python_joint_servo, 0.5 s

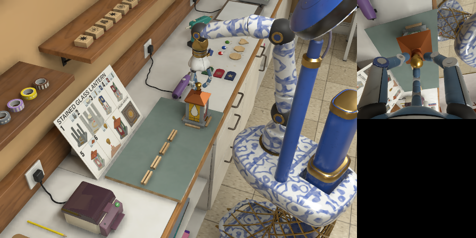R joints -6 7 11 104 -1 69 -144, 436 106 222, -1 0 -100, -95 32 1, 35, tips 0 -25 146, 22 13 147, -22 13 147. Torso joints 526. Base. Camera -512 1144 1230, 54 -53 -65, -69 -72 0
arm.servo_j([-0.106, 0.126, 0.184, 1.817, -0.022, 1.207, -2.518])
arm.gripper.move(0.035)
arm.move_thumb(0.000, -0.025, 0.146)
arm.move_index(0.022, 0.013, 0.147)
arm.move_middle(-0.022, 0.013, 0.147)
torso.move(0.526)
base.move(0.000, 0.000, 0.000)

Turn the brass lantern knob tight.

arm.servo_j([-0.078, 0.123, 0.212, 1.819, -0.023, 1.202, -2.899])
arm.move_middle(-0.022, 0.012, 0.147)
